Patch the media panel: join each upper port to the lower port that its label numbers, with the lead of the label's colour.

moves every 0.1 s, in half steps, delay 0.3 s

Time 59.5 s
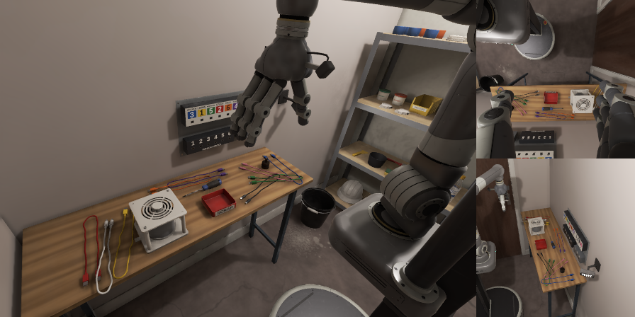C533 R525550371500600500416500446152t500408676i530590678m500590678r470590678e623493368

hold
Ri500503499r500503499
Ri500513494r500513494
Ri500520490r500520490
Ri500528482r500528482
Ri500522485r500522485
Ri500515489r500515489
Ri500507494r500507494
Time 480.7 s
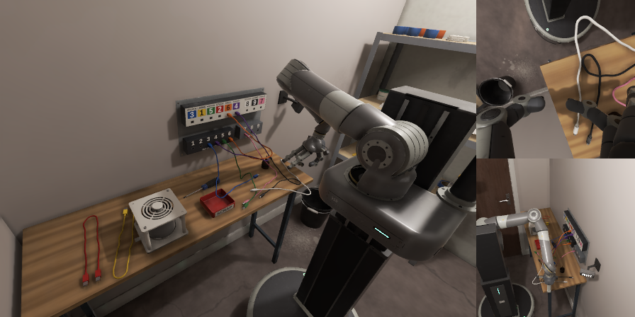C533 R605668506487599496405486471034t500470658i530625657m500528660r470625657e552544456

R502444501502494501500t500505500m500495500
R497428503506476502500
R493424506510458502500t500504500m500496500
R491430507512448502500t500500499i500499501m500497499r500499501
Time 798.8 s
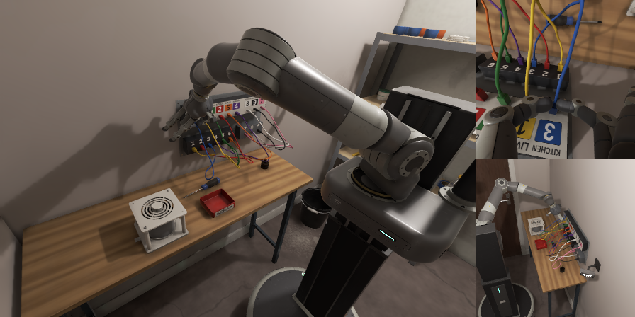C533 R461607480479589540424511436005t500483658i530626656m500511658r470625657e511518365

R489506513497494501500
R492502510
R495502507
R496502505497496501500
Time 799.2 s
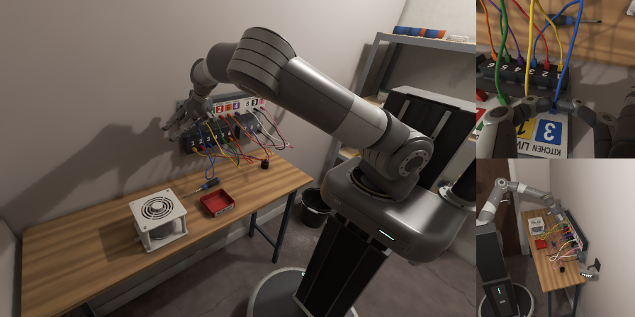C533 R461607480478589540424511436005t500483659i530626656m500511658r470625657e511518365

hold
R495502507
hold
hold
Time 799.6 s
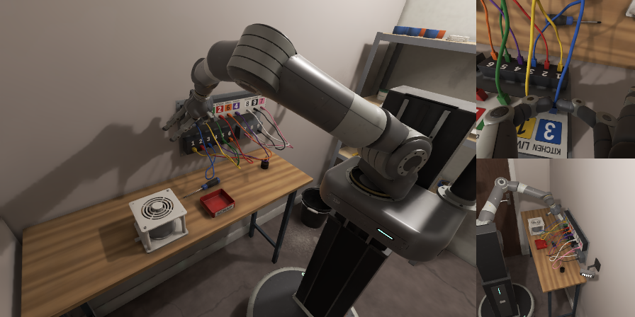C533 R461606480478589540425510435004t500483659i530626656m500511659r470625657e512516365

R495502507501500498500
R493502508503502497500
R490506511503502497500
R486508516503504497500
R485508518501504496500
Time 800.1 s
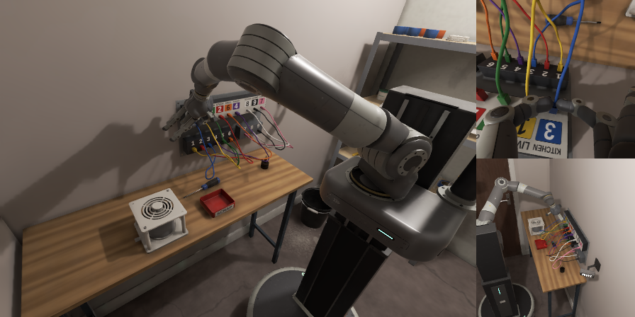C533 R461606480478589540425511435004t500483659i530626656m500511659r470625657e512517364

R482508519
R484506520
hold
R490502516
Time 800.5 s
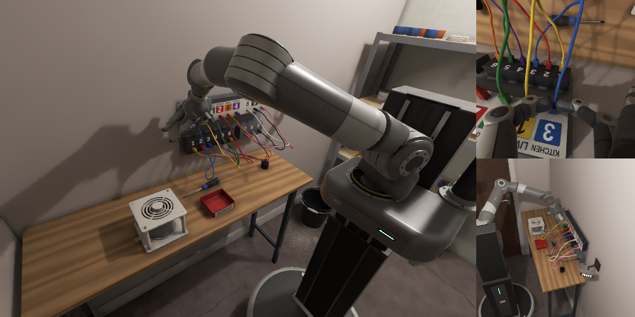C533 R461607480483589543423515438004t500483659i530626656m500510658r470625657e510520363

R495500509500498500500
R498498506499498502500
R499498504499498502500
R499498502
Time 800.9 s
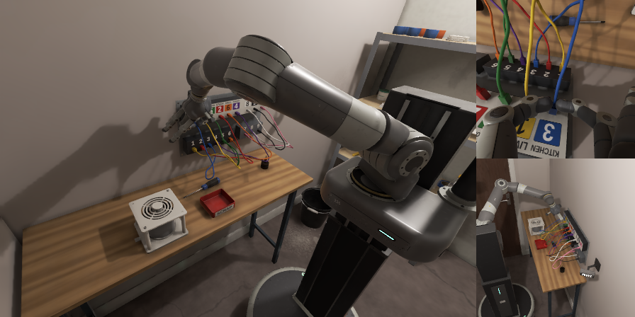C533 R461607480483589543423515438004t500482659i530626656m500510657r470625657e510520363

hold
hold
Rt500494499i500499501m500511502r500499500
R499498502t500493499m500513502
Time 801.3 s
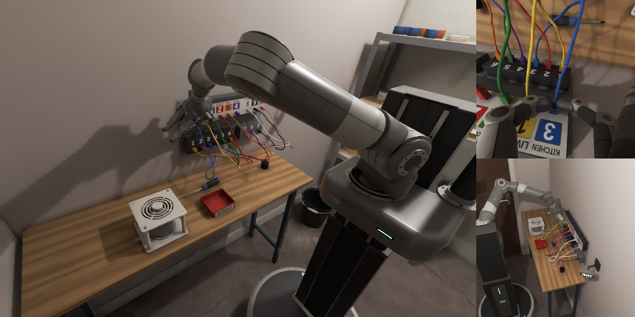C533 R461607480481589542424514437004t500483659i530626656m500511659r470625657e511519363

Rt500492499m500514502r500501499
R500498500t500496499m500507501r500503497
R505486493t500500499m500500499r500503497
R507472488t500501500m500497499r500504496
R513464477r500503497
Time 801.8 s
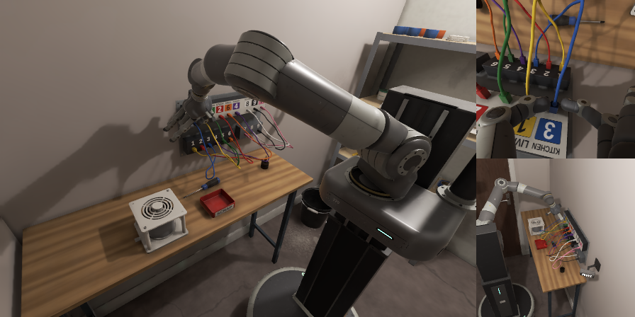C533 R461606480481589542424514437020t500478658i530625656m500521660r470620661e511519363

R519464471m500498500r500503497
R525464462
R528466459
R525470462r500503497
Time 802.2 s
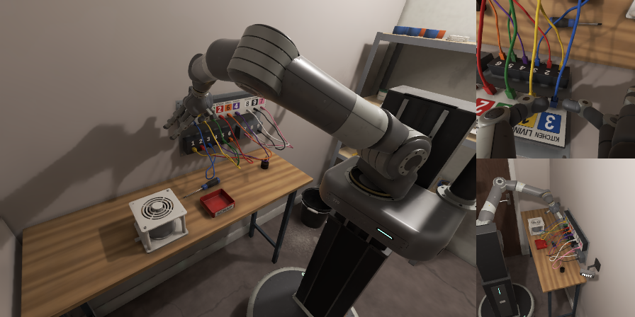C533 R462601477481589542424514437021t500477658i530625657m500521660r470620661e513515359

R519476471r500506495
R512488485
Rr500508493
Rr500503497
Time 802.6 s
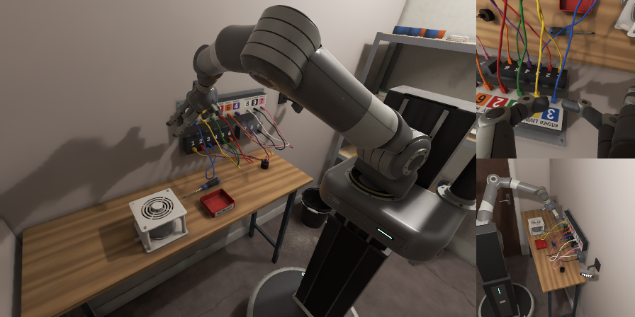C533 R468594468481589542424514436020t500477658i530625657m500520660r470618663e518509351

hold
R501500496t500496500m500505500
R514494480t500487501m500513500
R529488462t500486501m500515501
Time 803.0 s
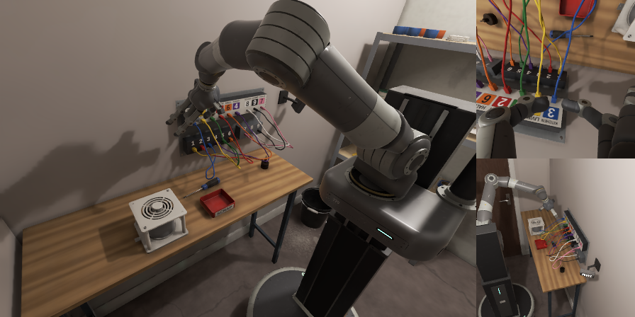C533 R469592467481589542424514437020t500477658i530625657m500520660r470625657e520508349

R544482444
R550480433
R552478430m500502501
R553478430
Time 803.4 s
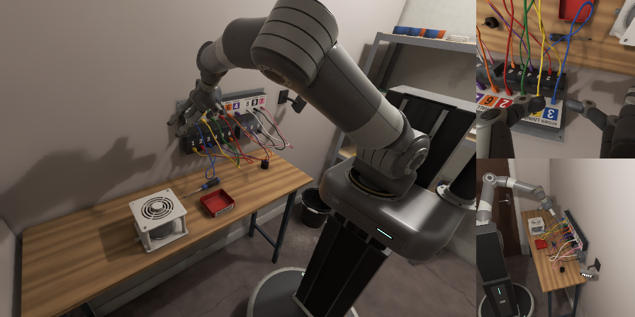C533 R472591462481589542424514437038t500469659i530625657m500530660r470624657e522506344

R553478432e555490431
R552480434e555496433
R542484443
R532488459
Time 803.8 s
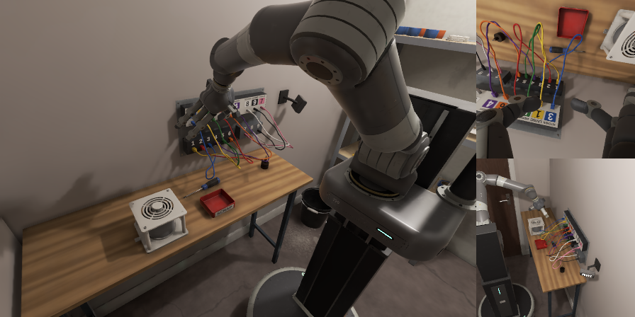C533 R484586447481588542424514436050t500463659i530625657m500536661r470624657e534500330

R517494478
hold
hold
R499500502
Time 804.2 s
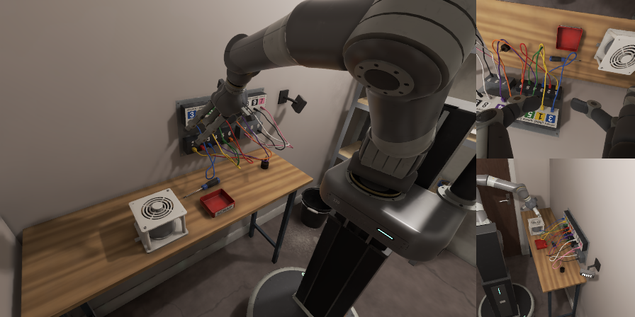C533 R493582434481588542424514436050t500463659i530625657m500536662r470624657e545499317

hold
hold
hold
hold
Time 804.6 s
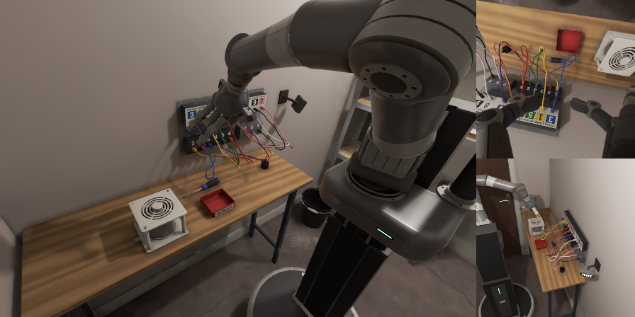C533 R494582434481589542424514437050t500463659i530625657m500536662r470624657e546500316

hold
hold
hold
hold
